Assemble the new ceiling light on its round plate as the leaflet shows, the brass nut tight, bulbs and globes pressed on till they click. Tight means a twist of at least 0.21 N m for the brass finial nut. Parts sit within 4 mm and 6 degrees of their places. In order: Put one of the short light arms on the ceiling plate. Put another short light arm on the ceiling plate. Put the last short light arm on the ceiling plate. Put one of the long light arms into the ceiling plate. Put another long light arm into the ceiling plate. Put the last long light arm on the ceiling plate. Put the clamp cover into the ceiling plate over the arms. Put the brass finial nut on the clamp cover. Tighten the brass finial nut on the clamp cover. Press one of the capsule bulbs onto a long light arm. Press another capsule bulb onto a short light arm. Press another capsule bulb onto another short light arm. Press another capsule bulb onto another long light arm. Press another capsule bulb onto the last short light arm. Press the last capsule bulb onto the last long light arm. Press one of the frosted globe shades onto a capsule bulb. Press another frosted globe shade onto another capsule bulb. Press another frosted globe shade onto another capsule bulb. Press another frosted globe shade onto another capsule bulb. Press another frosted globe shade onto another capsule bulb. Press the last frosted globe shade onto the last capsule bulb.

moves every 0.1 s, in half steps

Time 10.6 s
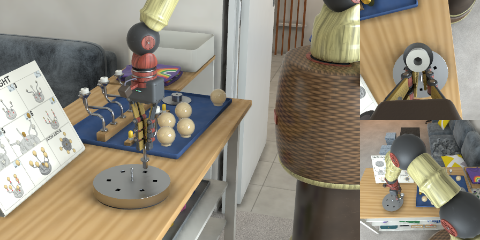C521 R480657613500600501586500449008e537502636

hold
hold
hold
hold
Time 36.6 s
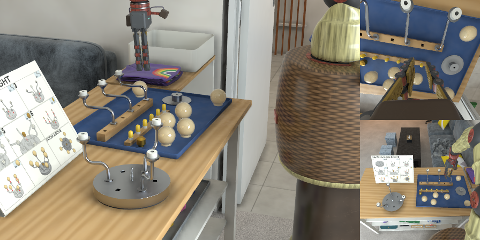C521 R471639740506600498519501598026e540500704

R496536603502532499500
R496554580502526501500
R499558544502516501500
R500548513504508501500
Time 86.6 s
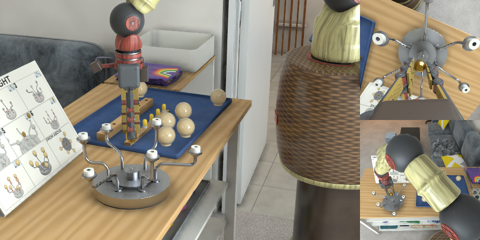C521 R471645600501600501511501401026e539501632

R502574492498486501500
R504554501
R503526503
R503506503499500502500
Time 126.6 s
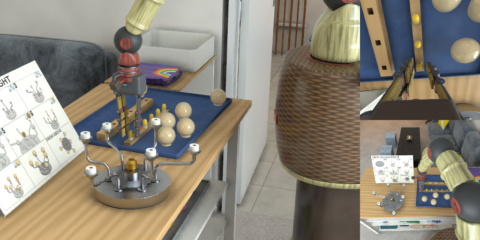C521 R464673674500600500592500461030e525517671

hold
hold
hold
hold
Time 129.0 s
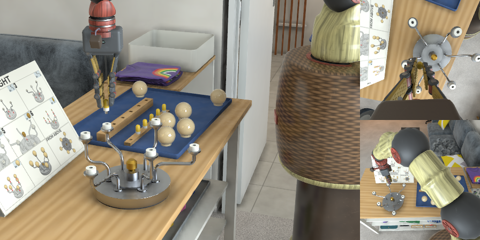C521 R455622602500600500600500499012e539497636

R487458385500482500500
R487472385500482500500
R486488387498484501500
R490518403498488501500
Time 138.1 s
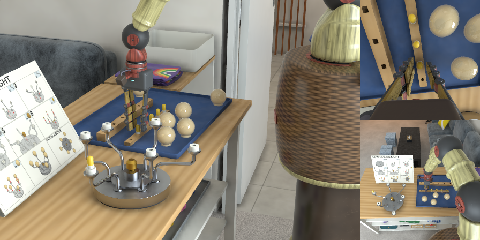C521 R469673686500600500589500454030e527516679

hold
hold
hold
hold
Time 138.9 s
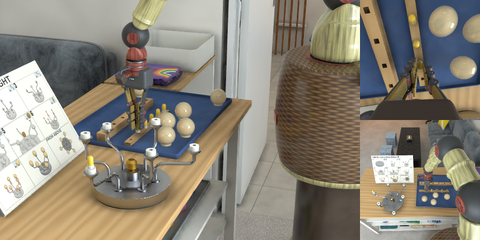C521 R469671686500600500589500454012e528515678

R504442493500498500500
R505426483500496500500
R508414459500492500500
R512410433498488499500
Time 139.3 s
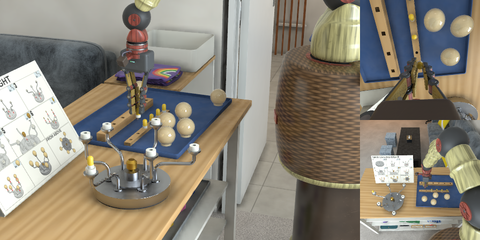C521 R470655680499600500591501458012e534504675

R514416414499484498500
R515426404499484498500
R515436398501482498500
R518442395498480499500
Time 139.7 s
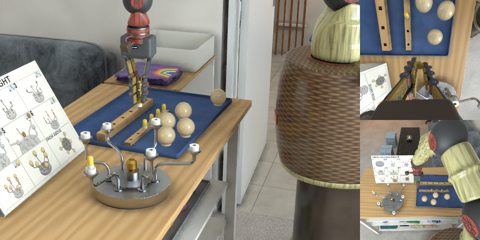C521 R473640658499600501596501471012e543493664

R518446393498480499500
R518446395498480499500
R518444395499480498500
R518444395499478498500
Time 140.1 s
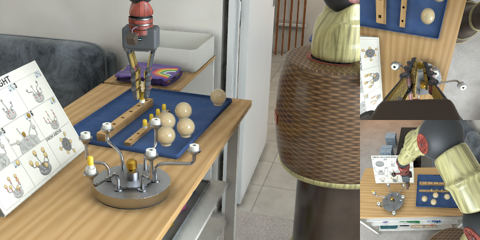C521 R477628635500600501599501485012e550486653

R518446395498478499500
R518446395498478499500
R518446395498478499500
R516446394498478499500
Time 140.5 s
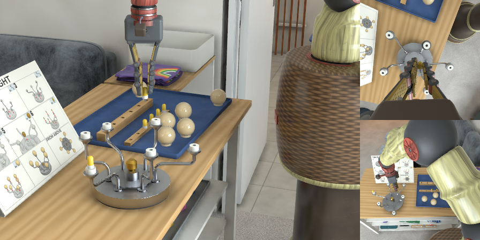C521 R480617611499600501600501502012e556482643

R516450392498480499500
R517458390498480499500
R517472388498482499500
R518488393498484499500
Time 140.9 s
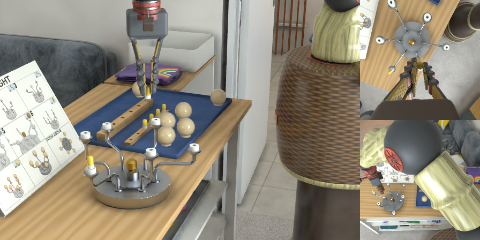C521 R484610587500600501599500516012e559482634

R515518409498486499500
R512546433498488499500
R507578464498488499500
R504592489498490501500
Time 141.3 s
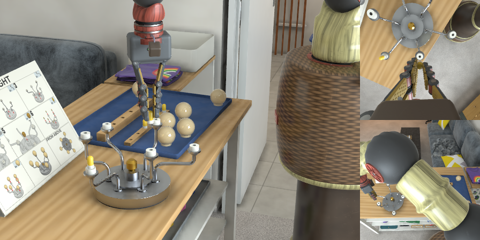C521 R485622573500600501597499526012e556489624

R502580501498494501500
R503554505
R503526505
hold
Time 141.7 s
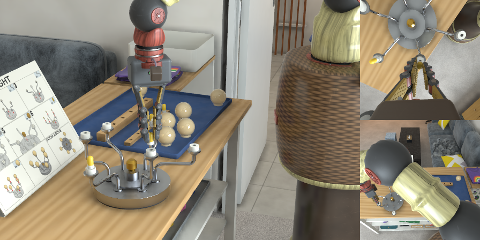C521 R485633573500600500596500527012e552495621

hold
hold
hold
hold
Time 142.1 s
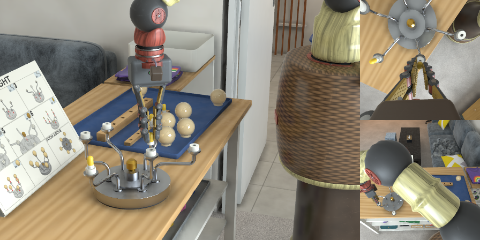C521 R485633573500600500596500527012e552496621

R503496505
hold
hold
hold
hold
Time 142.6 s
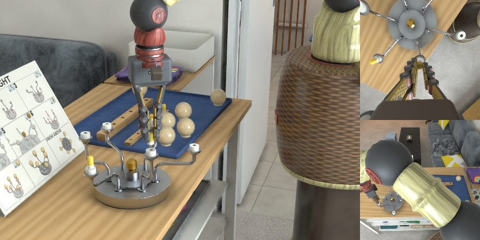C521 R486633574500600500596500527012e552495621

R504502501
R504506501498500501500
R503508503
R503506503
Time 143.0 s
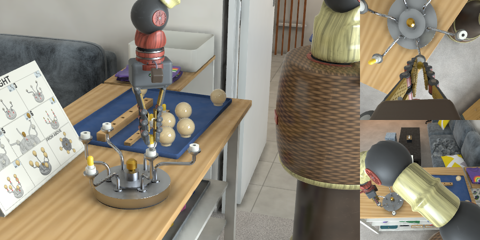C521 R486634574499600499596501527012e551496621

R503508503
R501512502
R503518503
R505524506
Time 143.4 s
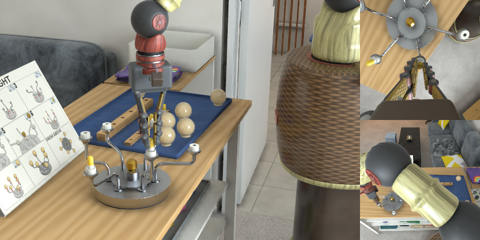C521 R486636573499600499596501527012e551497620

R506532508
R506536508
R505538510
R505534510
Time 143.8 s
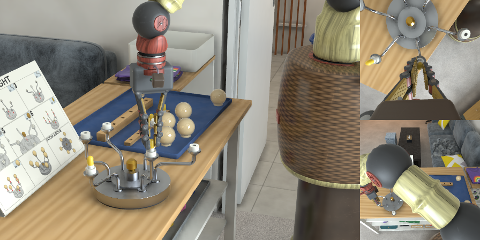C521 R486637573499600498596502527012e550499620

R504520507
R505506506
R503498505
R503490505
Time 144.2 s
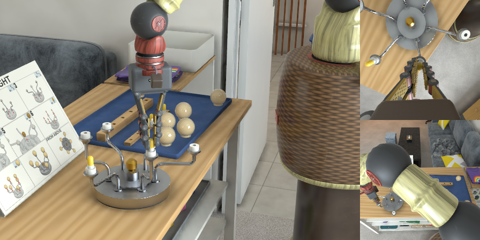C521 R485637574500600499596501527011e550498620

R503488503
hold
hold
R504490501502500501519
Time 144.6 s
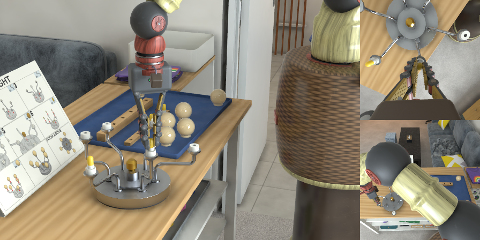C521 R485637574500600499596501527011e551497620

R504492501
hold
R503488503
R503466503
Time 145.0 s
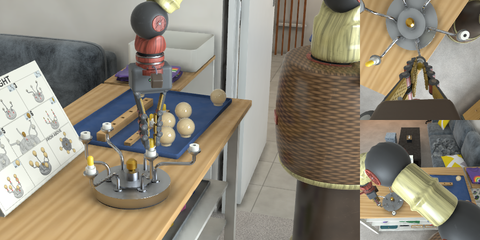C521 R486637574500600500596501527013e551497620

R503446505
R502438521500502500500
R499442544500506500500
R496460576500508500500
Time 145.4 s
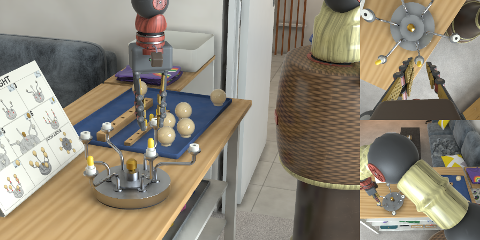C521 R485625578499600499597501525030e555490625

R493486605500510500500
R491508619501514498500
R491518619501516498500
R491522617500516500500
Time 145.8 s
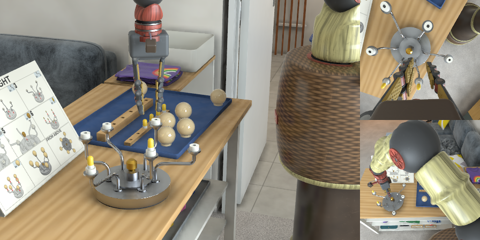C521 R483625599500600499599501517030e554486637

R491522617502516501500
R493524617502518501500
R491522617502520501500
R493524619502520501500
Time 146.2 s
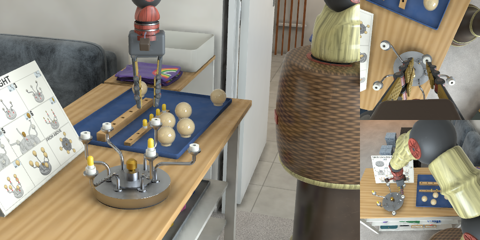C521 R481631627500600499600500502030e552486648

R491524619502518501500
R491524617502518501500
R491524617502520501500
R491524617502520501500
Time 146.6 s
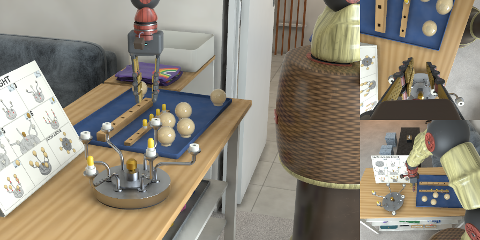C521 R478637653500600499599500487030e548488660

R491524619502518501500
R491526619502518501500
R491530617502516501500
R491538612502514501500
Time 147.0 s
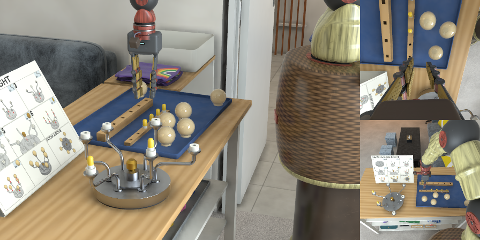C521 R476643678500600499597500474030e543493673

R491550604502514501500
R493568586502512501500
R495580563502510501500
R498570533504506501500
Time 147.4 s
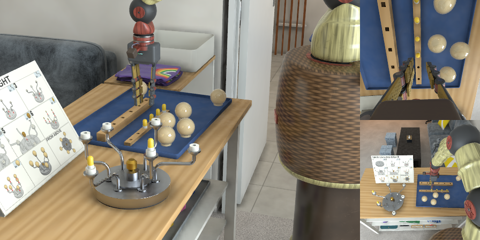C521 R474658697500600498594499465030e536504685

R499550510
R502524499502502501500
R503506497
R501496498
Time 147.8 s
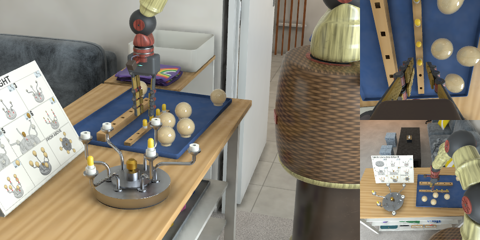C521 R474665699500600500593499464030e533509686

hold
hold
hold
R501498498
R501498496
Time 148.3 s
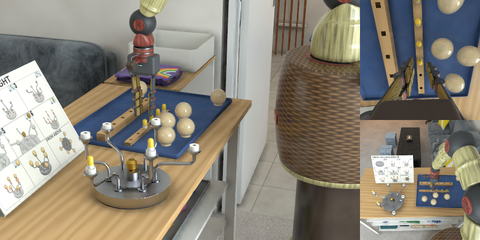C521 R473665699500600500593500464030e532510686

hold
hold
hold
R502512499
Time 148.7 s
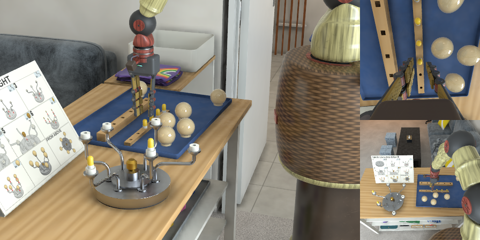C521 R473665698500600500593500464030e532510686

R502528499
R502534499
R502528499
R502514499
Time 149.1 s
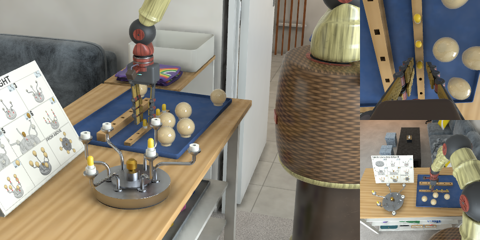C521 R474673698501600500593499464030e530515686

hold
hold
R502496501
R502498501500500500470
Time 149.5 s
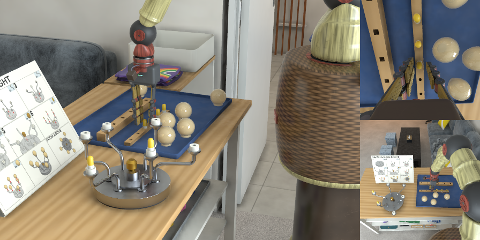C521 R474673698500600500593500464030e530515686

hold
R502498501
R502498501
hold
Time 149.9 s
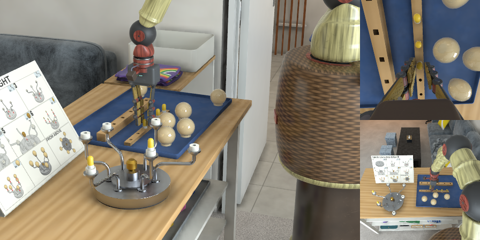C521 R474673698500600500593500464019e529515686

hold
hold
hold
R502494501
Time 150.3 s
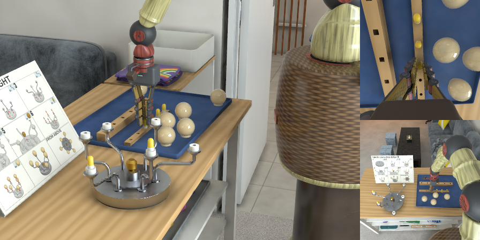C521 R474673698500600500593500464012e529515686

R502480501
R502462499
R500438492499496502500
R496422480500494500500
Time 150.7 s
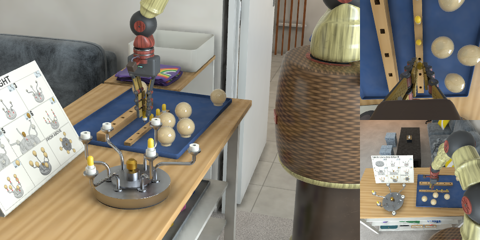C521 R473663697499600500594501465011e533510685

R488410457500492500500
R483408432501488498500
R476414415501486498500
R471426403499486498500
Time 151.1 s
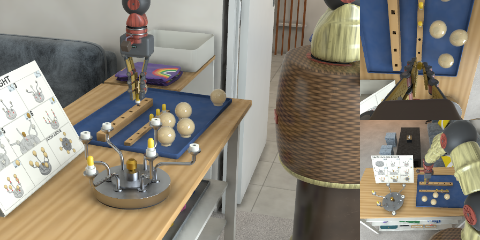C521 R469645682500600501596501474011e538498676

R470436399498486499500
R468438398498484499500
R471438397498482499500
R471438397498482499500
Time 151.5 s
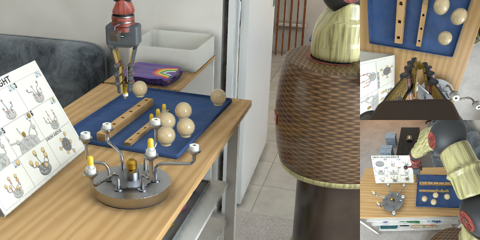C521 R462632659500600501599500486011e541493664

R470440399498482499500
R470440399498482501500
R470440399498482501500
R470440399500482500500
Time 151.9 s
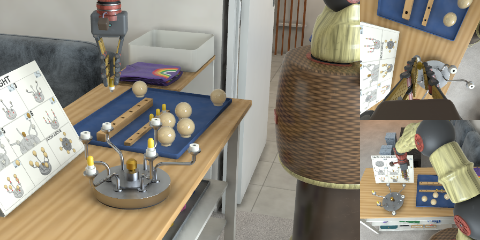C521 R455619636500600500600500500011e542491654

R470446399500482500500
R469452396498482499500
R466462391498484499500
R466476391498484501500
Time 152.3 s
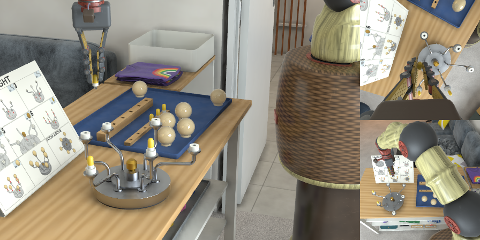C521 R447610612500600501599499512011e539494643

R474508408498486501500
R481540432498490501500
R489574461498492501500
R496592486498492501500
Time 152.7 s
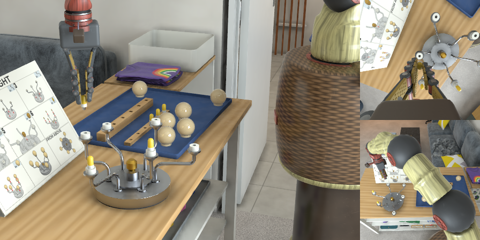C521 R443622598501600500598499521011e532504634

R501584502498494501500
R503556505
R505526506
hold
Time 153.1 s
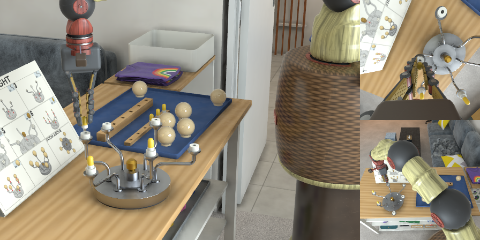C521 R443633599500600500597500523011e529511633

hold
hold
hold
hold
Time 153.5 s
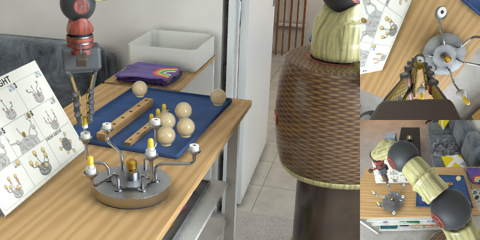C521 R443633599500600500597500522011e529511633

R503496505
hold
hold
hold
R503500503
